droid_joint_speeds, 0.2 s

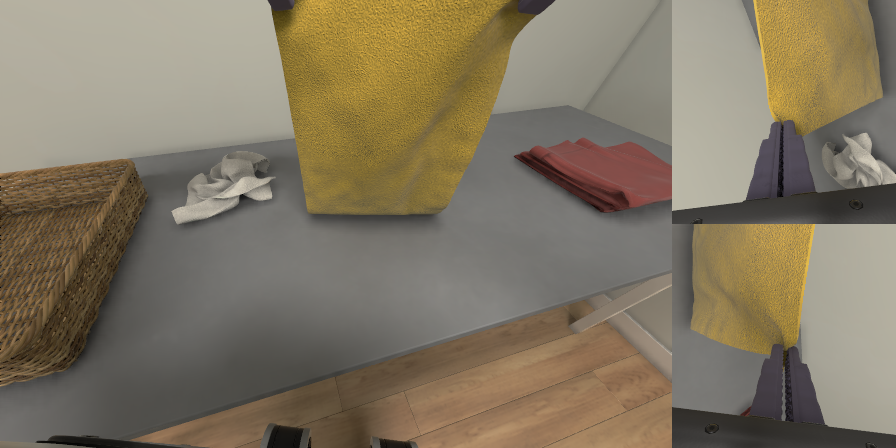R joints 143 45 -94 106 -83 82 -30, 493 -157 1161, 74 14 -65, 66 1 75, 4. L joints 135 36 -83 104 -89 88 -22, 492 101 1161, 75 -14 -65, -66 0 -75, 2. Torso joints 200. Base. Head 6 46. Camera 150 8 1170, 69 7 -72, 10 -100 0

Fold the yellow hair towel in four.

[-0.01, 0.09, 0.06, 0.19, 0.30, 0.18, 0.13, 0.95, -0.02, 0.08, 0.07, 0.22, 0.30, 0.15, 0.18, 1.00, -0.001, 0.000, 0.000, 0.00, 0.00, 0.00]
